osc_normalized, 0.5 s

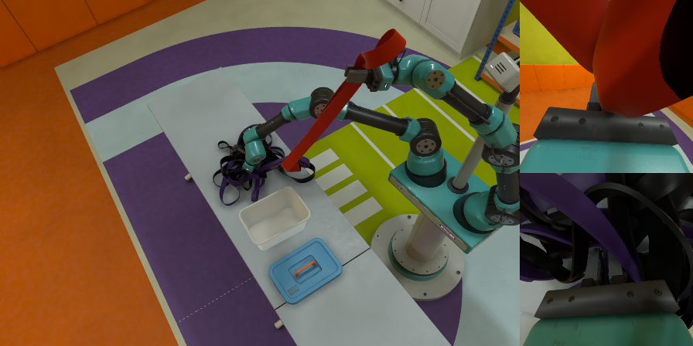R 654 -684 47, 14 -30 -94, -87 -49 2, 10. L 497 -215 943, 87 -46 16, -47 -88 0, 12. Camera 1119 397 1805, -24 -49 -84, -82 57 -10

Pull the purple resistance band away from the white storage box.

[0.000, 0.000, 0.000, 0.000, 0.000, 0.000, 0.87, 0.000, 0.000, 0.000, 0.000, 0.000, 0.000, 0.86]
